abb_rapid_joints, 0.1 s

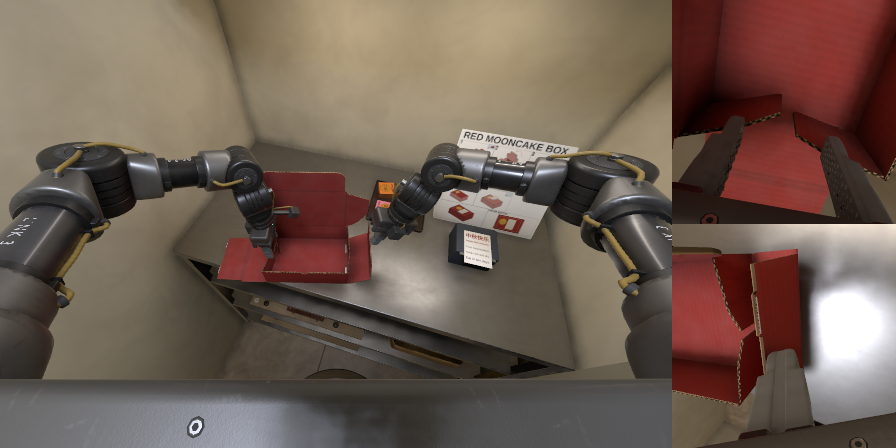R joints 74 28 -95 93 -59 -6 143, 512 -113 969, 1 35 -94, 13 -93 -34, 0. L joints 76 24 -103 86 -70 -11 60, 520 190 932, 0 0 -100, -100 2 0, 59. Torso joints 907. Base. Head 0 54. Camera 121 -1 1592, 58 0 -81, 0 -100 0
T_ROB_R: MoveAbsJ [73.7,28.1,-95.4,93.0,-59.2,-5.9,143.0], vmax, fine, tool0;
T_ROB_R: g_MoveTo 0.0;
T_ROB_L: MoveAbsJ [76.0,23.5,-103.2,85.6,-69.9,-11.4,60.3], vmax, fine, tool0;
T_ROB_L: g_MoveTo 59.0;
Set_torso [906.7];
Set_base [0.0,0.0,0.0];
Set_head [0.0,54.5];

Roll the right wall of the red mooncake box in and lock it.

T_ROB_R: MoveAbsJ [74.1,26.9,-95.6,92.3,-59.7,-5.8,142.3], vmax, fine, tool0;
T_ROB_R: g_MoveTo 0.9;
T_ROB_L: MoveAbsJ [75.3,23.2,-103.7,84.2,-69.3,-11.2,59.2], vmax, fine, tool0;
T_ROB_L: g_MoveTo 59.8;
Set_head [0.1,54.4];
